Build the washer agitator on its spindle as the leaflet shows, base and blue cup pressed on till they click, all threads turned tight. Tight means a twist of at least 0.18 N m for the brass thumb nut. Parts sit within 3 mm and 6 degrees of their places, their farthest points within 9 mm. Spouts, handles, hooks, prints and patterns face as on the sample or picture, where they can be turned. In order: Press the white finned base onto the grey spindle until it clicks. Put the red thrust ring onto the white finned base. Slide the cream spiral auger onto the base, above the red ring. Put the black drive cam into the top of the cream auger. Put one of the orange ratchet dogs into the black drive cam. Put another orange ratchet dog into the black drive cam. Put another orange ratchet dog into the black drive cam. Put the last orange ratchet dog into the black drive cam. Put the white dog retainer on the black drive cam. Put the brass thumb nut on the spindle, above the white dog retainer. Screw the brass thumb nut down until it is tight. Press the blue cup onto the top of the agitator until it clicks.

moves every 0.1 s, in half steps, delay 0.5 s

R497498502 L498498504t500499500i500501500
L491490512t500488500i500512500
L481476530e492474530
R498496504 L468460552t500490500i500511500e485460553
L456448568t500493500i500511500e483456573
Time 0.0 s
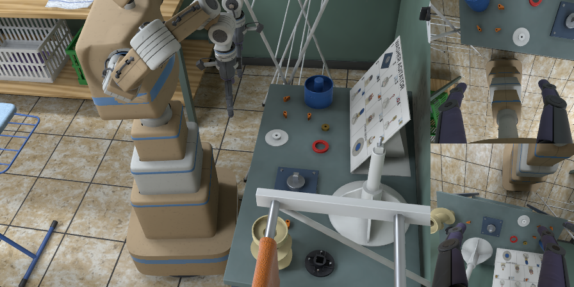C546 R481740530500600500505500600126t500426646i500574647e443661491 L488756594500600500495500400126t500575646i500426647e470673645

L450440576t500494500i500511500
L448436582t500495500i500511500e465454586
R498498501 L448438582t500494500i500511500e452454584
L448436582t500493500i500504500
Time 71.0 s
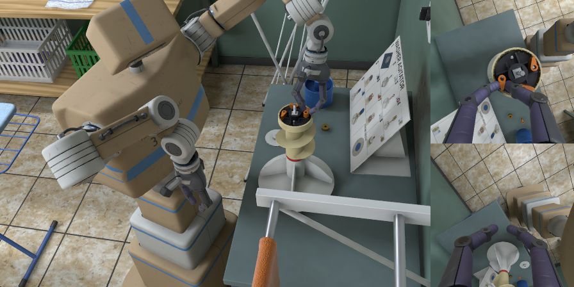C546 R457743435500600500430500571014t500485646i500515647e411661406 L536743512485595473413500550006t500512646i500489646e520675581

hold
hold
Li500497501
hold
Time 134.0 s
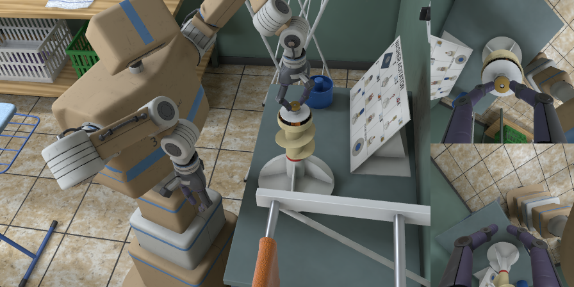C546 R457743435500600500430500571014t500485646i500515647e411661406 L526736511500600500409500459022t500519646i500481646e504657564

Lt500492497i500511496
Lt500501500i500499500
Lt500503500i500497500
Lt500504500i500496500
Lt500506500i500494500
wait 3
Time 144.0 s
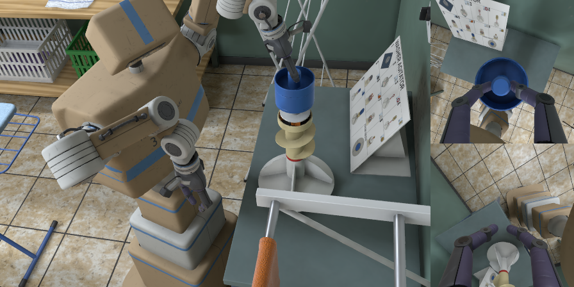C546 R457743435500600500430500571014t500485646i500515647e411661406 L526708510530595505516500401026t500520645i500477646e481645558

L497502502
L497514502501500497500
L497526502
L498532501t500467482i500549468
L498532501
L499532503
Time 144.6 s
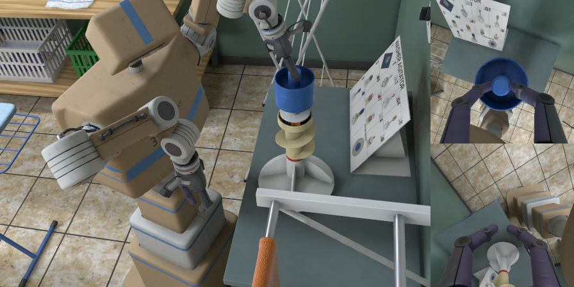C546 R457743435500600500430500571014t500485646i500515647e411661406 L526708511530595505516500401026t500520645i500477646e482645559

L498528504
L497524502
L497518502
L497514502
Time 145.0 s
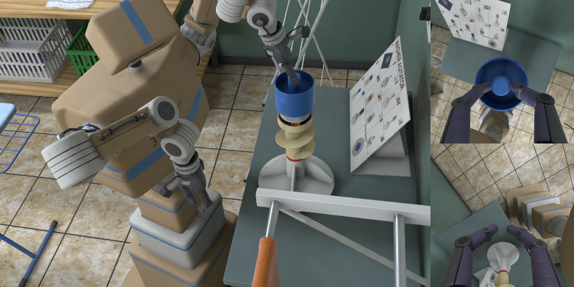C546 R457743435500600500430500571014t500485646i500515647e411661406 L526713511531595505516500401026t500520645i500477646e485646560

L499512503
L499508503
L499506503
L497504502
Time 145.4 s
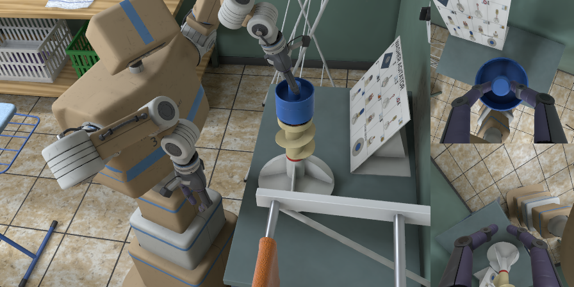C546 R457743435500600500430500571014t500485646i500515647e411661406 L526720511531595505516500401026t500520645i500477646e489648561

hold
hold
L499498503
hold
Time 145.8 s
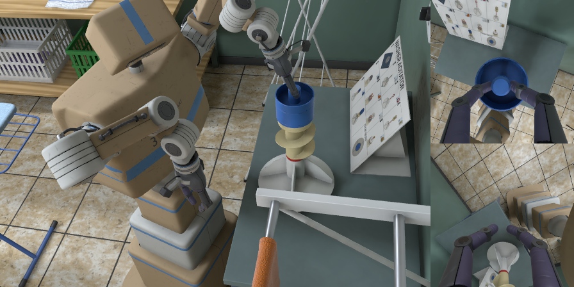C546 R457743435500600500430500571014t500485646i500515647e411661406 L526723511531595505516500401026t500520645i500477646e491649561

hold
L499502503
L498506504
L498508504
L499510503
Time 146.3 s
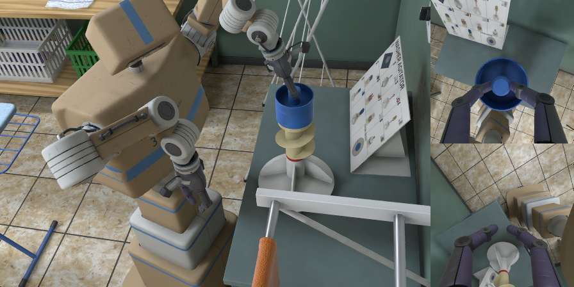C546 R457743435500600500430500571014t500485646i500515647e411661406 L526724511531595505516500401026t500520645i500477646e491649561

L499514503
L499516503
Lt500466481i500548471
L500516504
hold
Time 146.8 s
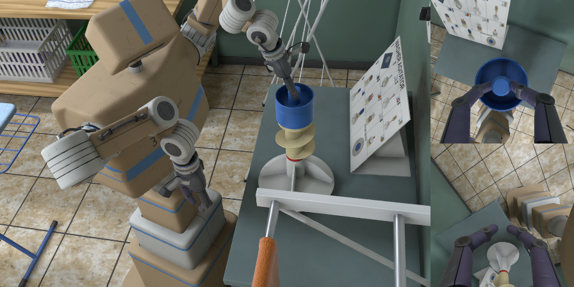C546 R457743435500600500430500571014t500485646i500515647e411661406 L525724511532595505516500401026t500520645i500477645e492649561

hold
L499508505
L499502505
L500498504
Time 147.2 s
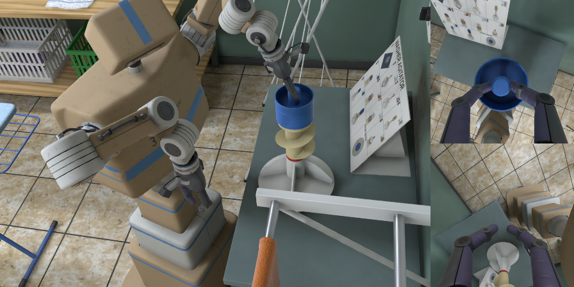C546 R457743435500600500430500571014t500485646i500515647e411661406 L525725510532595505516500401026t500520645i500477645e492650561

L499496505
L498494504
L498492504
hold
hold
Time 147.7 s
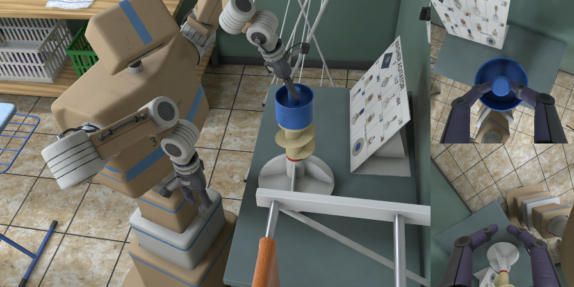C546 R457743435500600500430500571014t500485646i500515647e411661406 L525725511532595505516500401026t500519645i500477645e492650561

L497496502
hold
hold
hold
hold
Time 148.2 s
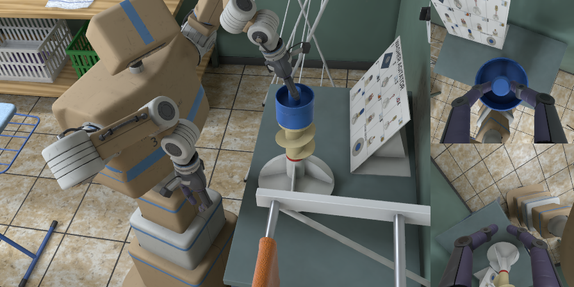C546 R457743435500600500430500571014t500485646i500515647e411661406 L526724511531595505516500401026t500520645i500477646e492649561

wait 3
Lt500475489i500537482
Lt500492498i500512497
L498494504t500501500i500499500
Lt500503500i500497500
Lt500506500i500495500
Lt500507500i500494500
Lt500506500i500497500
hold
hold
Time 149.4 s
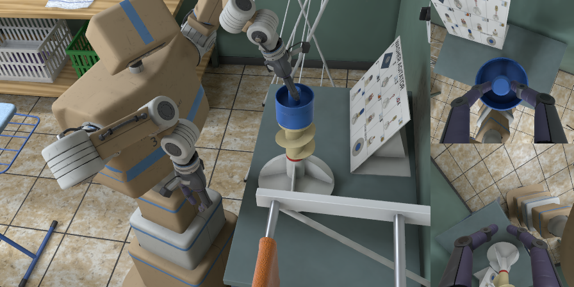C546 R457743435500600500430500571014t500485646i500515647e411661406 L525724511531595505516500401031t500522646i500475646e491649561

hold
hold
L499496503
L497490502
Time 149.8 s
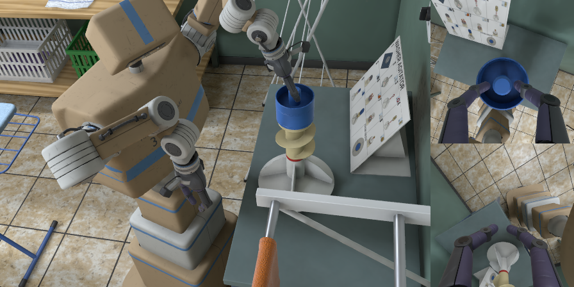C546 R457743435500600500430500571014t500485646i500515647e411661406 L525724511531595505516500401043t500530646i500470646e491649561

L489472502
L479454503500504500500
L463440512500520504500
L451444527500538512500
L440474552500552516500
L432502573502560520500
L425510581505562520500
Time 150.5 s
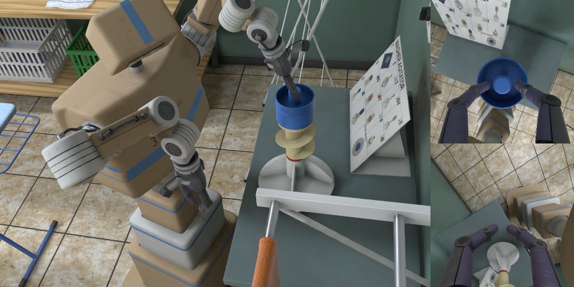C546 R457743435500600500430500571014t500485646i500515647e411661406 L525722511531595505516500401043t500530646i500470646e490649561

L419502580509562523500
L416496570511560523500
L416500559513556522500e512518544
L431516529510542517500
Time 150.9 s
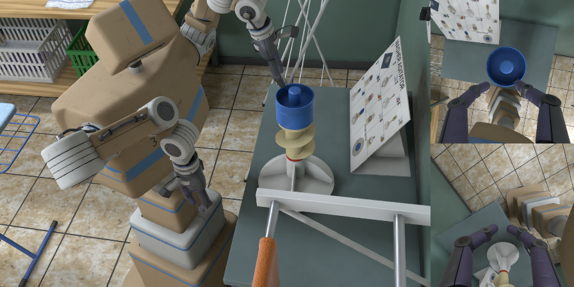C546 R457743435500600500430500571014t500485646i500515647e411661406 L515712516526597498493500400043t500530646i500470646e485645572

L453528502510526513500
L475522494507512508500e527508479
hold
hold
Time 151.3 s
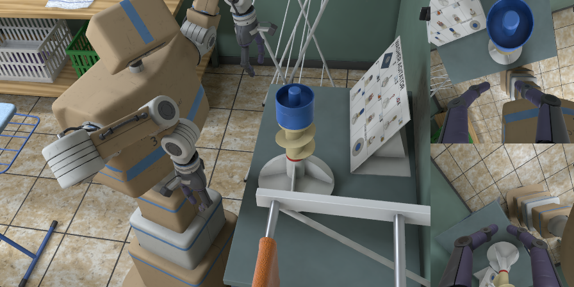C546 R457743435500600500430500571014t500485646i500515647e411661406 L499713531510599495450501413043t500530646i500470646e486648592

hold
L497498502
hold
hold
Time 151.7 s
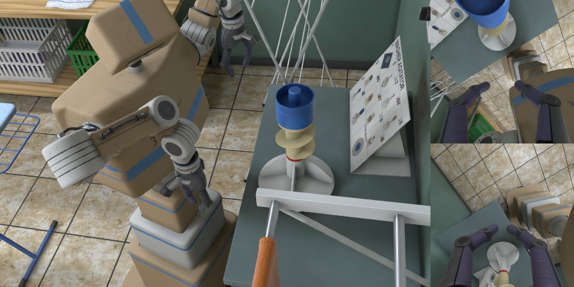C546 R457743435500600500430500571014t500485646i500515647e411661406 L489718534501600500433501426043t500530646i500470646e491651592

hold
hold
hold
hold
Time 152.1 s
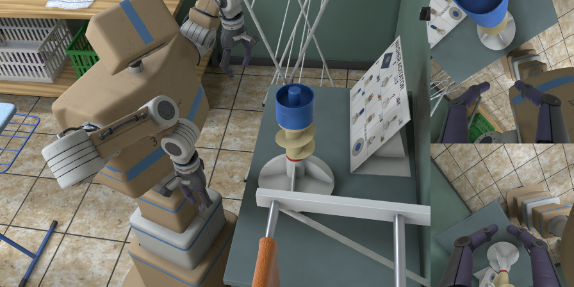C546 R457743435500600500430500571014t500485646i500515647e411661406 L488718534500600500433500426043t500530646i500470646e492651592

hold
hold
hold
hold
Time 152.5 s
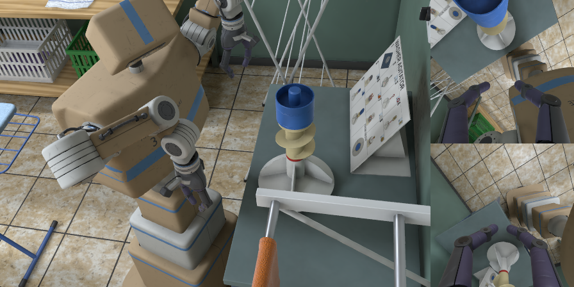C546 R457743435500600500430500571014t500485646i500515647e411661406 L488718534500600500433500426043t500530646i500470646e492651592

hold
hold
hold
hold
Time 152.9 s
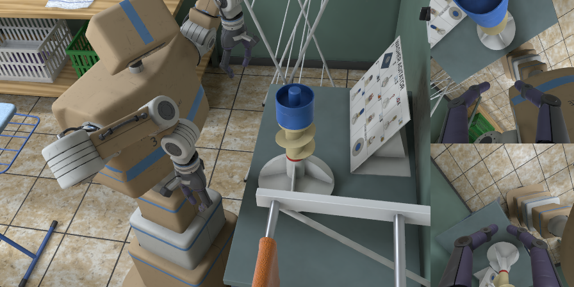C546 R457743435500600500430500571014t500485646i500515647e411661406 L488718534500600500433500426043t500530646i500470646e492651592

done
